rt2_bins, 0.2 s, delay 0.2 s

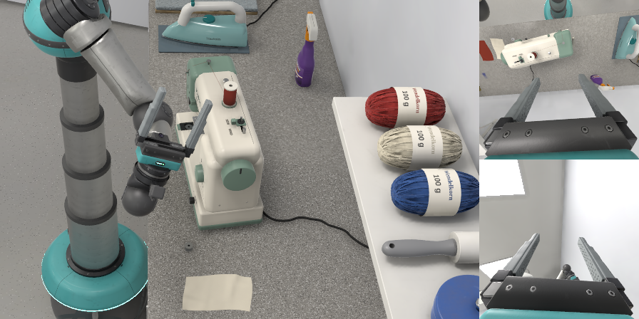R 250 -513 604, 36 22 90, 92 8 -39, 80. L 400 -26 571, 0 0 -100, 0 100 0, 80. Camera 197 -1517 1472, 11 70 -71, 99 -8 8

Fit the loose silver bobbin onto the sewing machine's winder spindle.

0 142 127 94 94 173 100 0 128 128 128 128 128 128 0
